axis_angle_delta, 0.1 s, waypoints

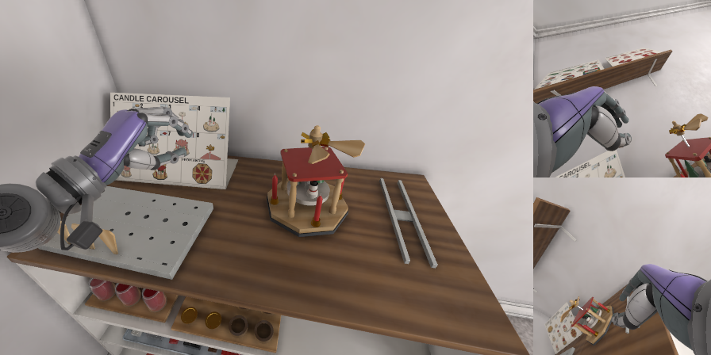R 436 -456 1020, 32 93 -18, 95 -33 1, 15, tips 15 26 125, 15 68 126, 7 43 74, -10 41 66. L 514 215 1122, 78 -43 -45, -45 10 -88, 18, tips 15 -30 124, 24 -63 125, 6 -64 125, -10 -40 66. Base. Head 9 36. Camera 177 14 1314, 80 12 -59, 15 -99 0

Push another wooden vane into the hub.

right position: 0.0 0.0 0.0; rotation: -0.08 0.30 -0.95 0.5; gripper: 1.4; thumb: 0.0 0.0 0.0; index: 0.0 0.0 0.0; middle: 0.0 0.1 -0.1; ring: 0.0 0.0 -0.2
left position: -1.7 9.0 -4.6; rotation: 0.63 0.77 -0.09 28.5; gripper: 1.9; thumb: 0.0 0.1 0.0; index: 0.0 0.0 0.0; middle: 0.0 -0.1 0.0; ring: 0.0 0.0 0.0
base: 0.0 0.0 0.0
head: 0.2 0.1
